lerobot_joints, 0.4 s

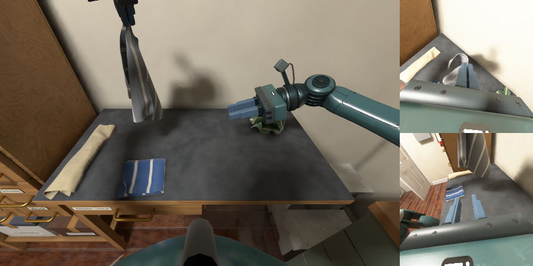R joints 72 54 -71 96 142 -53 -68, 486 -91 1032, 2 95 -32, 100 -2 -1, 26. L joints 149 24 -120 94 -81 80 -91, 524 152 1241, 66 24 -72, 45 -88 12, 2. Torso joints 355. Base. Head 0 42. Camera 113 0 1290, 74 0 -67, 0 -100 0
{"right_j1.pos": 71.5, "right_j2.pos": 53.5, "right_j3.pos": -70.7, "right_j4.pos": 96.2, "right_j5.pos": 142.0, "right_j6.pos": -53.5, "right_j7.pos": -67.9, "right_grip.pos": 24, "left_j1.pos": 149.5, "left_j2.pos": 24.3, "left_j3.pos": -119.7, "left_j4.pos": 94.1, "left_j5.pos": -81.3, "left_j6.pos": 79.5, "left_j7.pos": -90.8, "left_grip.pos": 2, "t1.pos": 355.1, "forward.pos": 0.0, "left.pos": 0.0, "turn_left.pos": 0.0, "pan.pos": 0.1, "tilt.pos": 42.1}

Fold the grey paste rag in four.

{"right_j1.pos": 71.5, "right_j2.pos": 53.5, "right_j3.pos": -70.7, "right_j4.pos": 96.2, "right_j5.pos": 142.0, "right_j6.pos": -53.4, "right_j7.pos": -67.9, "right_grip.pos": 24, "left_j1.pos": 149.6, "left_j2.pos": 22.2, "left_j3.pos": -120.5, "left_j4.pos": 97.4, "left_j5.pos": -89.3, "left_j6.pos": 81.7, "left_j7.pos": -91.4, "left_grip.pos": 4, "t1.pos": 355.6, "forward.pos": 0.0, "left.pos": 0.0, "turn_left.pos": 0.0, "pan.pos": 0.0, "tilt.pos": 42.1}
